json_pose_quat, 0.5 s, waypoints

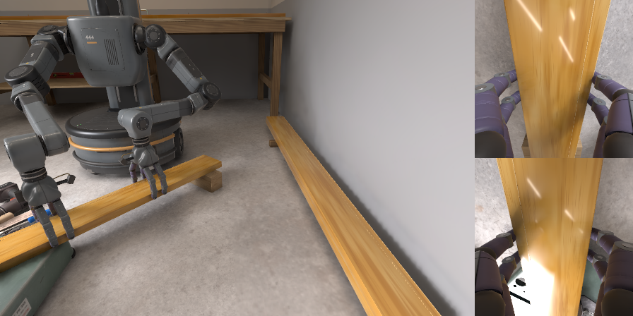R 762 -4 103, 0 1 -100, 71 70 1, 121, tips 22 -71 177, 22 69 176, -22 69 176, -22 -69 176. L 530 230 103, 1 0 -100, -71 -70 -1, 121, tips 22 71 177, 22 -69 177, -22 -69 177, -22 69 176. Camera 1444 536 635, -91 5 -42, 6 100 -1
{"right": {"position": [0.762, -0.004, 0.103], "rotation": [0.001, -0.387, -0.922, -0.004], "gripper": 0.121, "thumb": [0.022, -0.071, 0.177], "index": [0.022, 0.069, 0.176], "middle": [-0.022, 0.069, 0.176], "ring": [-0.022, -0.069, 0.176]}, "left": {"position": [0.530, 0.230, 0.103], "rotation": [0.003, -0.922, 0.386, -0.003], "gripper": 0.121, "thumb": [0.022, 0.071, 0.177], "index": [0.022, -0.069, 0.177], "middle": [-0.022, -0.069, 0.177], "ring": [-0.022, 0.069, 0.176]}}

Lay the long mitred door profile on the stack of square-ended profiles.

{"right": {"position": [0.727, 0.030, 0.151], "rotation": [0.000, -0.386, -0.922, -0.002], "gripper": 0.106, "thumb": [0.022, -0.054, 0.179], "index": [0.022, 0.038, 0.176], "middle": [-0.022, 0.038, 0.176], "ring": [-0.022, -0.036, 0.176]}, "left": {"position": [0.496, 0.265, 0.152], "rotation": [0.001, -0.922, 0.387, 0.000], "gripper": 0.106, "thumb": [0.022, 0.054, 0.178], "index": [0.022, -0.039, 0.177], "middle": [-0.022, -0.039, 0.177], "ring": [-0.022, 0.037, 0.176]}}
